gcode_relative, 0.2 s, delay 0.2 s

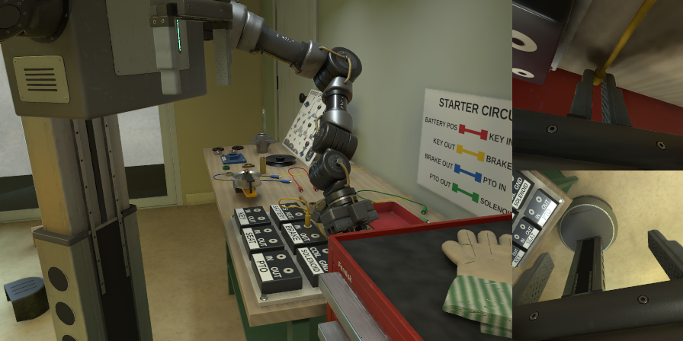R 344 -177 420, 0 0 -100, 0 -100 0, 110. L 517 131 33, 51 -40 -76, 61 79 0, 11. Base. Camera 630 -616 454, -42 86 -29, 90 42 -3

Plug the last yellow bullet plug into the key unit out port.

T2 G91 G1 X-0.8 Y0.5 Z4.2 A1.1 B1.1 C0.0 S0.4
